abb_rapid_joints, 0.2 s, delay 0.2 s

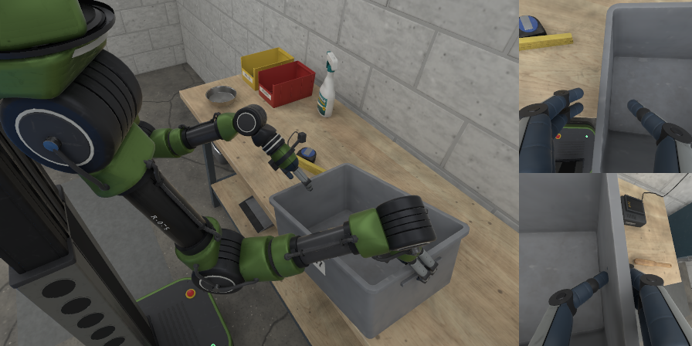R joints 33 16 106 27 -110 54, 567 -494 1134, 47 -39 -79, -1 -90 44, 0, tips 0 -3 143, 12 11 147, -12 9 147. L joints -35 8 106 27 -64 116, 528 -121 1092, 46 -14 -87, 0 -99 16, 62, tips 0 40 146, 12 -39 147, -12 -39 147. Torso joints 798. Camera 110 -616 1759, 35 61 -71, 87 -50 0
T_ROB_R: MoveAbsJ [33.1,16.4,106.1,27.3,-110.1,53.8], vmax, fine, tool0;
T_ROB_R: g_MoveTo 0.0;
T_ROB_R: Set_thumb [0.0,-3.1,142.7];
T_ROB_R: Set_index [11.5,10.9,147.2];
T_ROB_R: Set_middle [-11.5,9.2,146.7];
T_ROB_L: MoveAbsJ [-34.9,7.7,106.0,26.7,-64.3,116.3], vmax, fine, tool0;
T_ROB_L: g_MoveTo 61.9;
T_ROB_L: Set_thumb [0.0,40.1,145.6];
T_ROB_L: Set_index [11.5,-38.9,146.5];
T_ROB_L: Set_middle [-11.5,-38.9,146.5];
Set_torso [798.5];

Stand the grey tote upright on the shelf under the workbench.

T_ROB_R: MoveAbsJ [33.1,16.4,106.3,27.3,-110.4,53.9], vmax, fine, tool0;
T_ROB_R: Set_thumb [0.0,21.5,125.9];
T_ROB_R: Set_index [11.5,-15.0,134.1];
T_ROB_R: Set_middle [-11.5,-12.7,135.3];
T_ROB_L: MoveAbsJ [-34.0,11.1,91.4,29.4,-56.0,108.9], vmax, fine, tool0;
T_ROB_L: g_MoveTo 47.9;
T_ROB_L: Set_thumb [0.0,32.6,145.6];
T_ROB_L: Set_index [11.5,-31.6,146.6];
T_ROB_L: Set_middle [-11.5,-31.6,146.6];
